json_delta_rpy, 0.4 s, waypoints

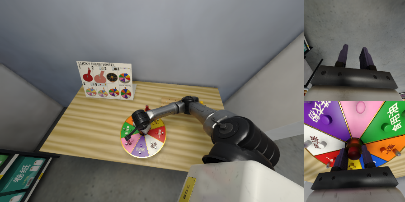R 359 -194 93, 0 0 -100, 100 0 0, 39. L 360 330 187, 0 0 -100, -86 -51 0, 34. Base. Head -56 57. Camera 199 -58 736, 31 -46 -83, -83 -56 0

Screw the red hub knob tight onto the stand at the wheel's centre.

{"right": {"position": {"x": 0.4, "y": -0.3, "z": 0.4}, "rotation": {"roll": -0.1, "pitch": 0.0, "yaw": 38.5}}, "left": {"position": {"x": 0.1, "y": -0.1, "z": 0.1}}}
